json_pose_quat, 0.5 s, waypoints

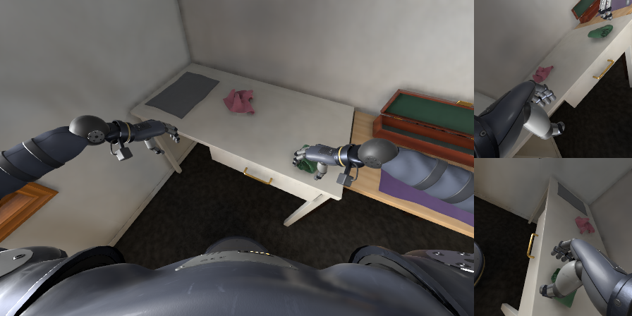R 397 -255 928, 0 0 -100, 71 71 0, 69, tips 15 5 124, 21 89 125, 4 88 125, -12 89 122, -27 90 109. L 473 248 978, 13 -12 -98, -70 69 -18, 50, tips 15 -14 124, 21 -79 125, 4 -79 125, -12 -79 122, -28 -82 109. Base. Head 0 57. Camera 118 -1 1437, 55 0 -84, 0 -100 0
{"right": {"position": [0.397, -0.255, 0.928], "rotation": [0.002, -0.382, -0.924, 0.001], "gripper": 0.069, "thumb": [0.015, 0.005, 0.124], "index": [0.021, 0.089, 0.125], "middle": [0.004, 0.088, 0.125], "ring": [-0.012, 0.089, 0.122], "little": [-0.027, 0.090, 0.109]}, "left": {"position": [0.473, 0.248, 0.978], "rotation": [0.038, -0.384, 0.919, -0.081], "gripper": 0.050, "thumb": [0.015, -0.014, 0.124], "index": [0.021, -0.079, 0.125], "middle": [0.004, -0.079, 0.125], "ring": [-0.012, -0.079, 0.122], "little": [-0.028, -0.082, 0.109]}, "base": [0.000, 0.000, 0.000], "head": [-0.001, 0.995]}

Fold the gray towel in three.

{"right": {"position": [0.399, -0.253, 0.928], "rotation": [0.003, -0.382, -0.924, 0.002], "ring": [-0.013, 0.089, 0.121]}, "left": {"position": [0.474, 0.250, 0.977], "rotation": [0.037, -0.384, 0.919, -0.081], "index": [0.021, -0.080, 0.125]}, "base": [0.086, 0.005, 0.123]}
